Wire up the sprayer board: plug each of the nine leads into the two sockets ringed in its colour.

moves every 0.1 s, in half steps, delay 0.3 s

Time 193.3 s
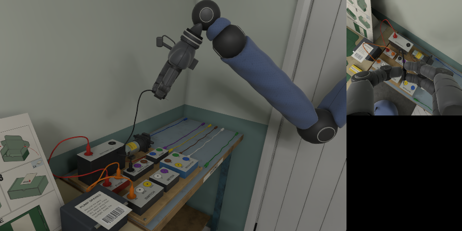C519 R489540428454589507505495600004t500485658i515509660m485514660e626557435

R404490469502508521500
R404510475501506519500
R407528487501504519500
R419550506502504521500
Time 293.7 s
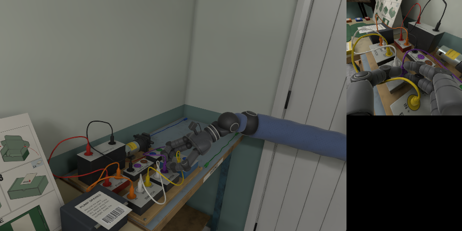C519 R503599427422554469463500593002t500483659i515507661m485508658e677576429

R501498497513500467500
R499498498513500467500
R499498498513500467500
R501506497509500479500
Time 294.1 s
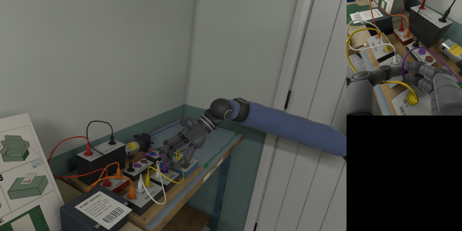C519 R503599427437573475463500593002t500483660i515507660m485508658e664573431

R501516497
R504522500
R504528500
R502530499
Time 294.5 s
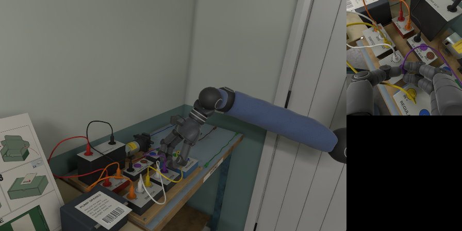C519 R503599427452586481464500593001t500483659i515507659m485508658e649569426

R504530499501500497500
hold
R506528498
hold
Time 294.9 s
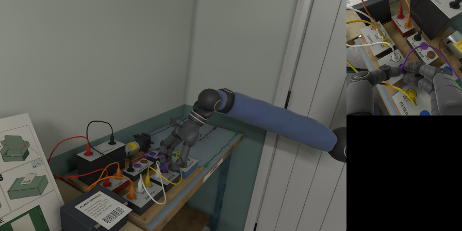C519 R502601427452586481464500593002t500483659i515507657m485508658e650569428

hold
R506518498t500507497i500496502m500501500
R506508498t500502498i500503503m500506501e500500506
R506504498t500497500i500511504m500511502e500500506
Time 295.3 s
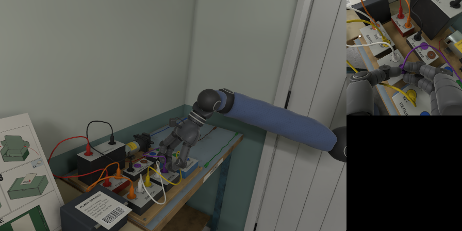C519 R502601427452586481464500593002t500482659i515507656m485508658e650569428

R506502498t500496500i500514504m500511502e500500506
R506500498t500495501i500516505e500498504
R506496500t500497500i500515505
R511484500t500499500i500505501
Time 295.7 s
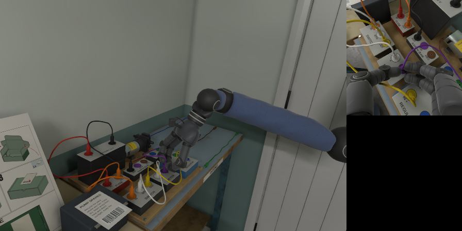C519 R502601427453586482464500593005t500482658i515507656m485513659e649569428

R516476502i500499500m500501500
R516468502
R514460508503498501500
R518448529517490504500e483494468
